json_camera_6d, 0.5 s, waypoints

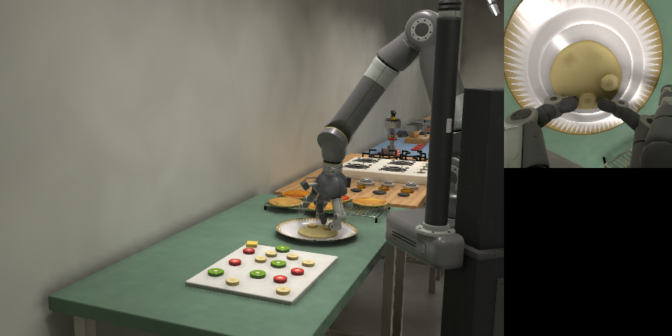R 233 177 1813, -5 96 26, -36 -26 90, 31, tips 0 -29 158, 30 123 158, 0 26 160, -30 121 160. Base. Camera 510, 1 -99 -17
{"arm": {"position": [0.233, 0.177, 1.813], "rotation": [-0.933, 0.054, -0.356, -0.357, -0.263, 0.896], "gripper": 0.031, "thumb": [0.000, -0.029, 0.158], "index": [0.030, 0.123, 0.158], "middle": [0.000, 0.026, 0.160], "ring": [-0.030, 0.121, 0.160]}, "base": [0.000, 0.000, 0.000]}

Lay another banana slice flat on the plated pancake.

{"arm": {"position": [0.230, 0.165, 1.808], "rotation": [-0.923, 0.058, -0.379, -0.381, -0.262, 0.887], "gripper": 0.037, "thumb": [0.000, -0.031, 0.158], "index": [0.030, 0.124, 0.157], "middle": [0.000, 0.029, 0.160], "ring": [-0.030, 0.126, 0.156]}, "base": [0.000, 0.000, 0.000]}
